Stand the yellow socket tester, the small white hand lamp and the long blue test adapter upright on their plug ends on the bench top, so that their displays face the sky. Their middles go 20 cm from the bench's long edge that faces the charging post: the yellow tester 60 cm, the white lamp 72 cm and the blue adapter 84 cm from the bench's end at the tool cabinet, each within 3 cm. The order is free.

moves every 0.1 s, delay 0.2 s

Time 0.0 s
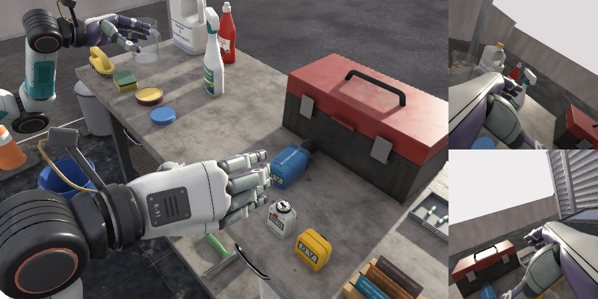C541 R500581333531546583594471481093t515490622i521603619m504605623r487605619l472601598e442646284 L449595463593537495494502400093t515510622i521397619m504395623r487394619l472398598e361647456

hold
R503502504499502501500t500504500i500497501m500496500r500496500l500498501 L498500502
R508505510498505503500t500507501m500498500r500495500l500497502 L494500506
R511511514497508505500t501527502i500487503m500492501 L488500514
R512519517497511507500t500501500i500499501m500498500r500499500l500499500 L482499523
R513529519497514508500t500509500i500495501m500496500 L477499529
R515537521496515508500t500491498i500502500r500498500l500498501 L474500532e467499512
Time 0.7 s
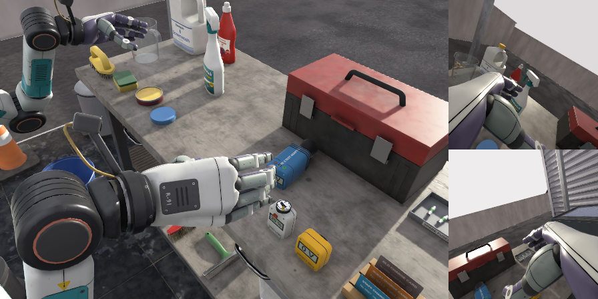C541 R504585338535551578593476474076t515506624i521595621m504600623r488600620l472599600e443644283 L446595467593537495494502400093t515510622i521397619m504395623r487394619l472398598e358647457

R515541523497514508500t500492498i500503499m500501499r500499500l500499500 L473499534e465498512
R514543523498514508500t500491499i500504499m500502500r500501500 L473499534e467498509
R514544521498514507500r500501500 L473500533e468498506
R514545520498513507500l501499501 L473500533e469497505
R513545521499513507500 L474499532
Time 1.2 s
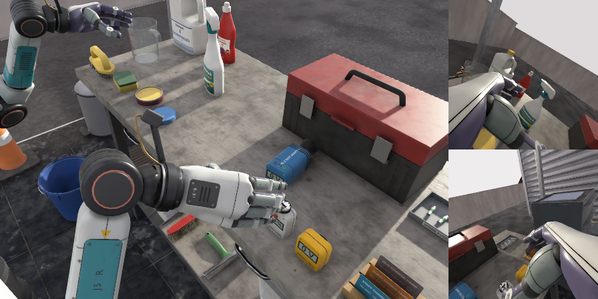C541 R513607349546561564586488450088t515496622i521599621m504600623r488601620l472598600e443646285 L432595485593537495494502400093t515510622i521397619m504395623r487394619l472398598e341646463

R513545521499514507500 L476499530
R514543520499514507500l500501499 L481500524
R514542518500514507500 L488500515
R512537515500512505500e499509523 L494499508
R510530511500507503500
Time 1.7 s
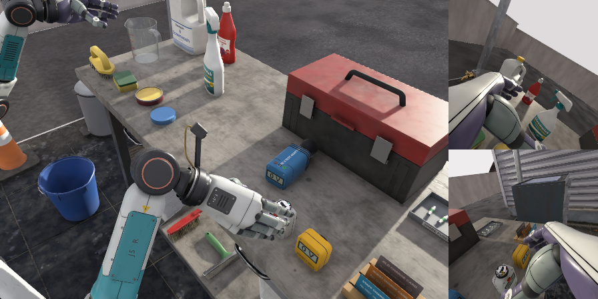C541 R521632360552569550571497430089t515495622i521599620m504600623r488600620l472597601e443652298 L419595500593537495494502400093t515510622i521397619m504395623r487394619l472398598e327645465

R507518506500503501500 L499500500
R502508502
R500501500
hold
hold
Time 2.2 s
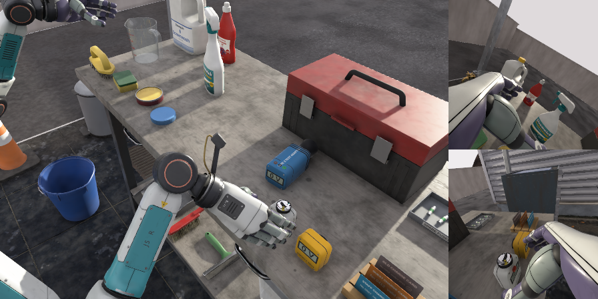C541 R524644364554571545564500423089t515495622i521599620m504600623r488600620l472598600e442656306 L418595502593537495494502400093t515510622i521397619m504395623r487394619l472398598e325645465

hold
hold
R500498499
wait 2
R500501501
R505507504t500503500i500497501m500497500r500497500l500497501
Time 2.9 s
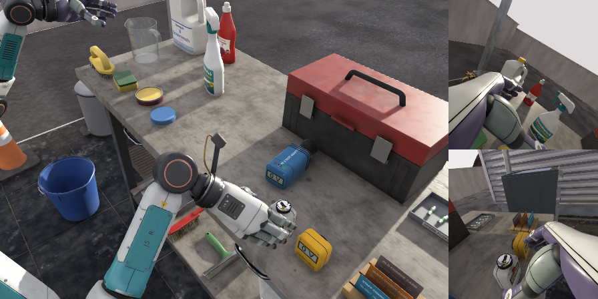C541 R525643364554571545564500423089t515495622i521599620m504600623r488600620l472598600e442655306 L418595502593537495494502400093t515510622i521397619m504395623r487394619l472398598e325645465

R510513507t500506500i500493502m500493500r500493500l500495503
R513516508t500509500i500491502m500491500r500491500l500493503
R513516509t500511500i500490502m500490500r500490500
R510514509t500510500i500489501m500489500r500490500l500494502
R507510507t500509500i500489501m500489500r500489500l500493502
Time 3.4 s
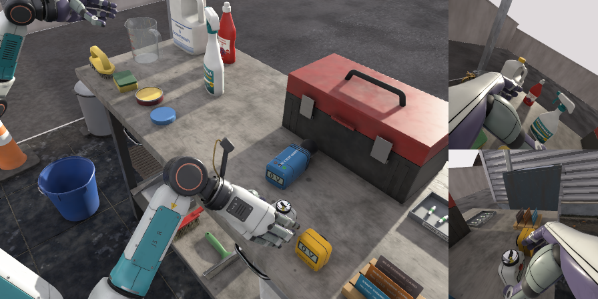C541 R529649367554571545564500423074t515503622i521591622m504592623r488592620l472592603e442656308 L418595502593537495494502400093t515510622i521397619m504395623r487394619l472398598e325645465

R505506503t500507500i500490500m500489500r500489500l500494502
R502502501t500506500i500492500m500495500r500496500l500495502
R500501501t500506500m500495500r500496500l500494502
Rt500505499i500502500m500497499l500494501
R500500500t502527493i499490499m500491498
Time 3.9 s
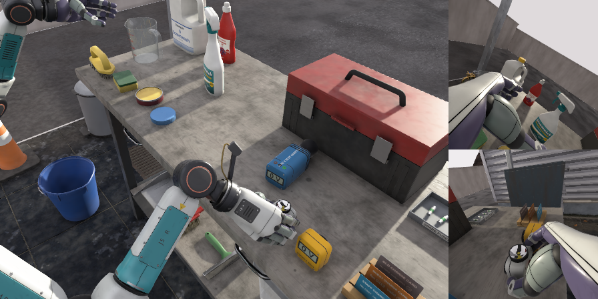C541 R532653370554571545564500423050t515513623i521578623m504578623r488579620l472583606e442657311 L418595502593537495494502400093t515510622i521397619m504395623r487394619l472398598e325645465

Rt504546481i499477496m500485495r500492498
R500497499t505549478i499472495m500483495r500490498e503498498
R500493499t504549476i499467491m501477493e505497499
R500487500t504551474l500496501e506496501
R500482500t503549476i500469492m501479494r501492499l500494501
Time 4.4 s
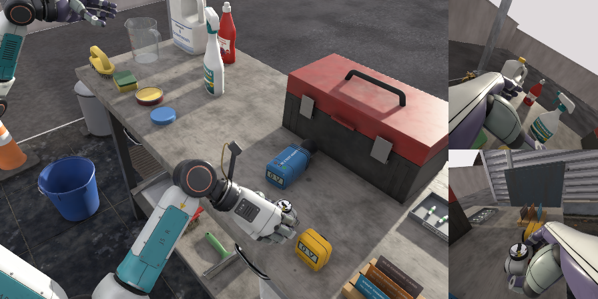C541 R532653370554571545564500423045t517517622i520578623m503577623r487576619l472578607e443656311 L418595502593537495494502400093t515510622i521397619m504395623r487394619l472398598e325645465

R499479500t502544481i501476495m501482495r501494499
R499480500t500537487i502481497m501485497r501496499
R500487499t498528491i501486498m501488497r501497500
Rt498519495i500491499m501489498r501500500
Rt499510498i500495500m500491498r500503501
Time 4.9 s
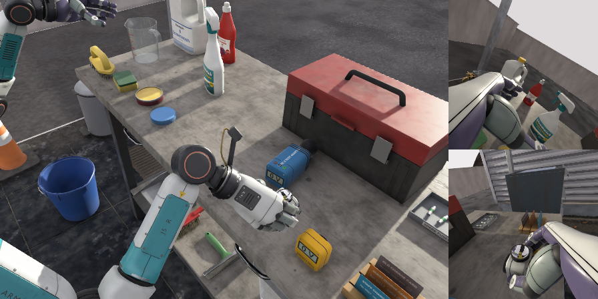C541 R532643370554571545564500423046t515516622i521577623m504577624r487572619l472572608e446654313 L418595502593537495494502400093t515510622i521397619m504395623r487394619l472398598e325645465

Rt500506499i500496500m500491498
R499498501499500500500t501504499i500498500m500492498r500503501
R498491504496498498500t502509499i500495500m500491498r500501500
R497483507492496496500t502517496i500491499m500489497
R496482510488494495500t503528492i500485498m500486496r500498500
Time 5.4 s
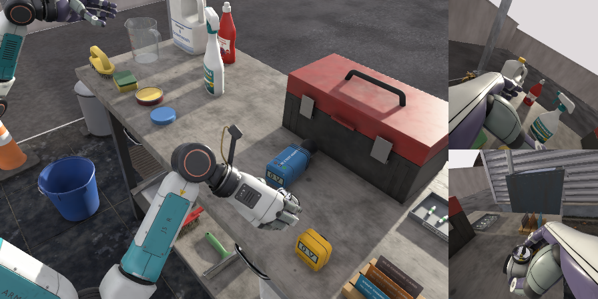C541 R532643370554572544564499423048t514514622i521578623m504577624r488574620l472572608e447654313 L418595502593537495494502400093t515510622i521397619m504395623r487394619l472398598e325645465

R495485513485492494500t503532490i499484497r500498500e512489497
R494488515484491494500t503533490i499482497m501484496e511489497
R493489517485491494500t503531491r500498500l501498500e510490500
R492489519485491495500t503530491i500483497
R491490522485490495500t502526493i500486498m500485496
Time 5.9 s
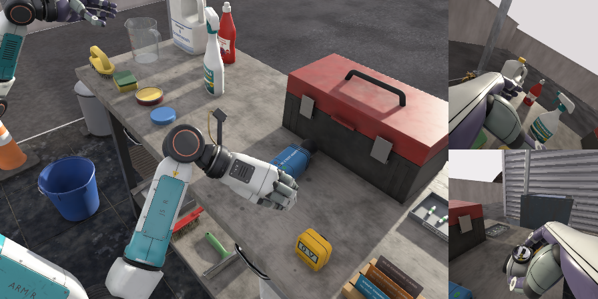C541 R530635377557576533572473436046t515516622i521577623m504576624r487573620l472572608e453649313 L418595502593537495494502400093t515510622i521397619m504395623r487394619l472398598e325645465

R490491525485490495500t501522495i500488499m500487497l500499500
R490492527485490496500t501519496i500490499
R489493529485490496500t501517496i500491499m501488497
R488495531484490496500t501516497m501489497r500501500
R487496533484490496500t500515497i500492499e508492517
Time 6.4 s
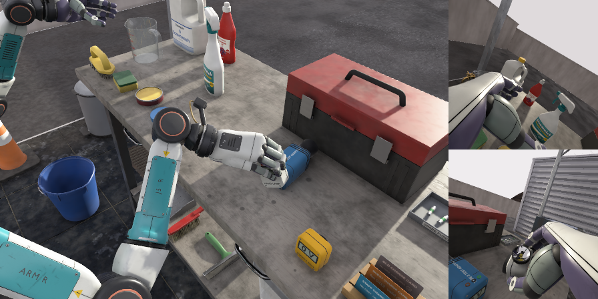C541 R525630390559578521578451462047t515515622i521577623m503576624r487572620l473570608e457644317 L418595502593537495494502400093t515510622i521397619m504395623r487394619l472398598e325645465

R487497534485489496500t500519496i500490499m500488497r500499500e508491518
R486499535485489497500t501523495i499490499r500497499e506493520
R486500536485490498500t501524494i499489499r500496499e504494523
R486501536485490497500e503493524
R485503536484490497500m501488497r500499500e502493524
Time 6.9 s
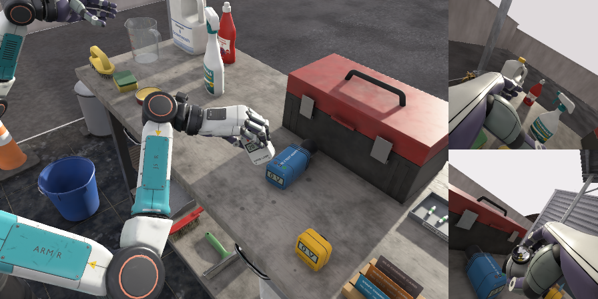C541 R517629408562578509579439494047t515514622i521576623m504576624r487571619l473570608e461640327 L418595502593537495494502400093t515510622i521397619m504395623r487394619l472398598e325645465

R486505535484490498500i500488499m501487497e501493524
R487505535485490498500r500499500e500493525
R486506534485491498500e499493525
R486508533484491499500t500521495i500489499m500488497e499492525
R487510531483491499500t500519496i500490499
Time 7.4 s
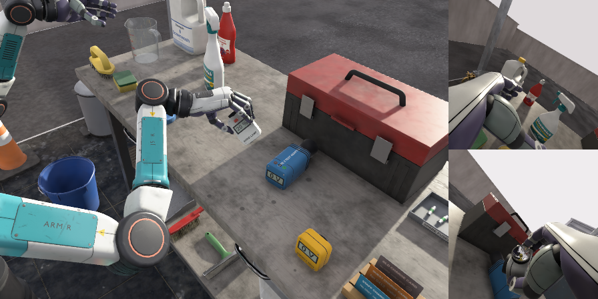C541 R510632427565576497574438527047t515515622i521577623m504576624r487569619l473570608e462637341 L418595502593537495494502400093t515510622i521397619m504395623r487394619l472398598e325645465

R488511530483491499500t500518496i500491499m500489497
R489511528484491499500t499517497i500492499m501489497
R490512526484492500500t499516497
R491512524483493500500
R491513522482493501500t500520496i499491499
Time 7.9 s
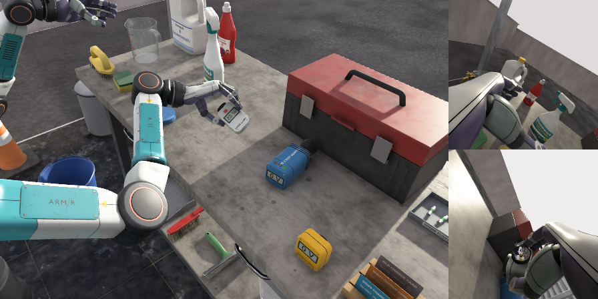C541 R504638443568571484565450557047t515514622i521577623m504576624r487569619l473570608e460633355 L418595502593537495494502400093t515510622i521397619m504395623r487394619l472398598e325645465

R492514520483493501500t500522495i499490499m500488497
R493515517483493501500t500523495r500499500
R494514515483494502500t500522495
R495514513483495502500
R495515511485495502500
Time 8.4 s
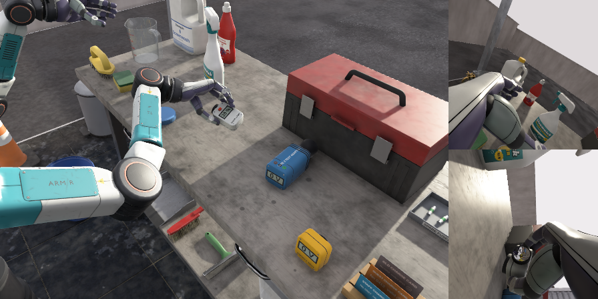C541 R500646454570564469557474578047t515514622i521576623m504576624r487569619l473570608e456629366 L418595502593537495494502400093t515510622i521397619m504395623r487394619l472398598e325645465

R496516508487496503500
R497518506490498502500e493495512
R498519504493499501500
R499516502496499501500
R499513501
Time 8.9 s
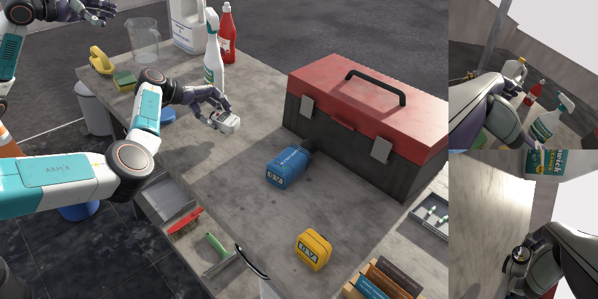C541 R498655459571557458553497585047t515514622i521577623m504576624r487569619l473570608e452626375 L418595502593537495494502400093t515510622i521397619m504395623r487394619l472398598e325645465

hold
hold
R500501499t501520496i500491499
hold
Rt501515497i500493499m500491497
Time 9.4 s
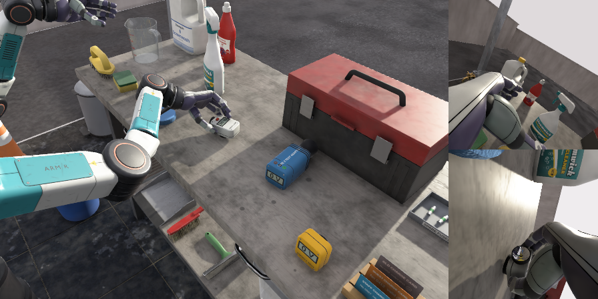C541 R497659459570557458552499585047t514514622i521576623m504576624r487569619l473570608e450626377 L418595502593537495494502400093t515510622i521397619m504395623r487394619l472398598e325645465

R500500499t500505499i500498500m500497499r500499500
R500499499t500499500i500501500m501500500r500501500
Rm501500500l500501500
Rt500499500m500501500r500501500l500502500
Rt500499500i500501500r500502500
R500498500t501497500i500503500m499502500r500503500l500504500
R500491500t501494499i500507500m500507499r500509500l500509499
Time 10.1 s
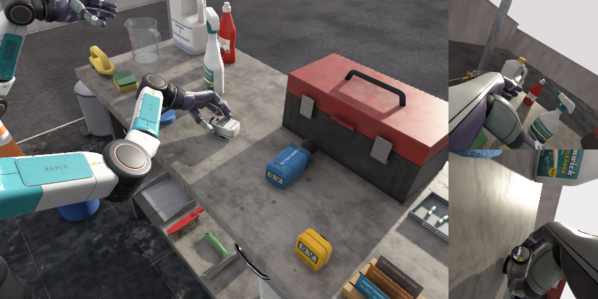C541 R497660459570557458552499585051t514513622i521578623m504578624r487570619l473571608e450626376 L418595502593537495494502400093t515510622i521397619m504395623r487394619l472398598e325645465

R500484498502500499500t501493500i500509500m500510499r500515500l500514497
R501484494507502498500t500493500i500510499m500510499r500517500l501512497
R503488490512503498500t500492500i500510499m500510500r500515500l500511497
R504491487515504498500t500491500i500509498m500510500r501513500l500509497
R504493484517505498500t500490500i500510498m500510500r501511500l500509497
